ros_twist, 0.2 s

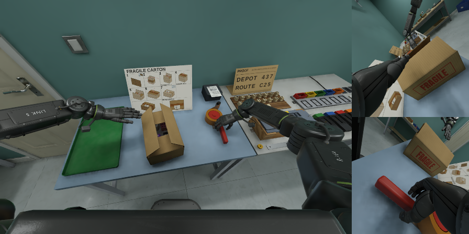R 532 -284 891, 0 0 -100, -6 100 0, 46, tips 13 10 104, 18 69 105, 3 69 105, -10 69 102, -23 71 92. L 469 245 1033, 5 -19 -98, -32 93 -20, 25, tips 47 -87 63, 22 -120 81, 4 -128 87, -14 -122 82, -33 -103 72. Base. Head 0 52. Camera 129 0 1529, 61 0 -79, 0 -100 0

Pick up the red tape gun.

right_twist: {linear: {x: -0.001, y: -0.001, z: -0.071}, angular: {x: 0.00, y: 0.00, z: 0.00}}
right_gripper: {position: 0.044}
right_thumb: {thumb_x: 0.000, thumb_y: 0.010, thumb_z: 0.000}
right_index: {index_x: 0.000, index_y: -0.010, index_z: 0.000}
right_middle: {middle_x: 0.000, middle_y: -0.010, middle_z: 0.000}
right_ring: {ring_x: 0.000, ring_y: -0.010, ring_z: 0.000}
right_little: {little_x: 0.000, little_y: -0.012, little_z: 0.001}
left_twist: {linear: {x: 0.000, y: 0.000, z: 0.000}, angular: {x: 0.00, y: 0.00, z: 0.00}}
left_gripper: {position: 0.025}
left_thumb: {thumb_x: 0.000, thumb_y: 0.000, thumb_z: 0.000}
left_index: {index_x: 0.000, index_y: 0.000, index_z: 0.000}
left_middle: {middle_x: 0.000, middle_y: 0.000, middle_z: 0.000}
left_ring: {ring_x: 0.000, ring_y: 0.000, ring_z: 0.000}
left_little: {little_x: 0.000, little_y: 0.000, little_z: 0.000}
cmd_vel: {linear: {x: 0.000, y: 0.000}, angular: {z: 0.00}}
head: {pan: 0.00, tilt: 0.00}
